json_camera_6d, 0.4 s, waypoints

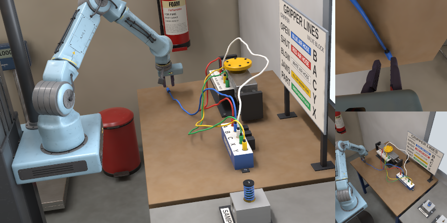R -7 -118 2164, 10 76 65, -99 15 -2, 24. Camera 870, -11 -90 -43
{"arm": {"position": [-0.007, -0.118, 2.164], "rotation": [0.112, 0.636, -0.763, -0.989, 0.146, -0.023], "gripper": 0.024}}

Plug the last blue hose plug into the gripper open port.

{"arm": {"position": [-0.007, -0.095, 2.188], "rotation": [0.168, 0.626, -0.762, -0.983, 0.162, -0.084], "gripper": 0.024}}
